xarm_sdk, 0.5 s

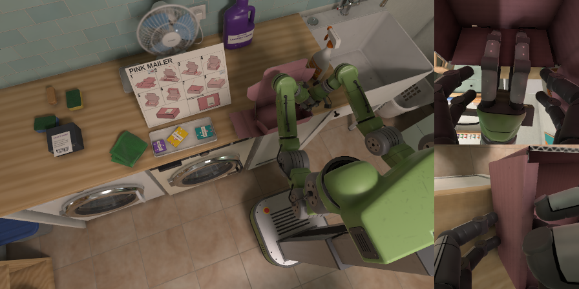R 518 -78 928, 8 44 -90, 2 90 44, 10, tips 19 -18 145, 18 8 143, -18 8 145, -18 -16 145. L 517 -84 1002, -1 -70 -71, 100 -1 0, 87, tips 19 51 146, 18 -52 147, -18 -52 147, -18 51 147. Base. Camera 64 549 2021, 34 -14 -93, -34 -94 2
right.set_servo_cartesian([518.0, -77.5, 927.8, 153.8, 3.5, 177.1])
right.set_gripper_position(67)
right.move_thumb(18.8, -17.8, 145.4)
right.move_index(18.4, 8.2, 142.6)
right.move_middle(-18.4, 8.3, 145.2)
right.move_ring(-18.4, -16.3, 144.7)
left.set_servo_cartesian([517.0, -83.7, 1001.8, -179.8, 44.8, 89.7])
left.set_gripper_position(589)
left.move_thumb(18.5, 51.5, 146.4)
left.move_index(18.4, -51.9, 146.7)
left.move_middle(-18.4, -51.7, 146.8)
left.move_ring(-18.4, 51.2, 146.9)
base.move(0.0, 0.0, 0.0)

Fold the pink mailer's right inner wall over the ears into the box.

right.set_servo_cartesian([517.9, -77.0, 926.1, 153.9, 3.4, 177.0])
right.set_gripper_position(0)
right.move_thumb(18.7, -15.5, 144.4)
right.move_index(18.4, 4.4, 141.1)
right.move_middle(-18.4, 2.7, 143.2)
right.move_ring(-18.4, -12.4, 143.7)
left.set_servo_cartesian([517.3, -83.0, 995.5, -179.9, 44.9, 89.8])
left.set_gripper_position(592)
left.move_index(18.4, -51.6, 146.6)
left.move_middle(-18.4, -51.8, 146.7)
left.move_ring(-18.4, 51.6, 146.9)
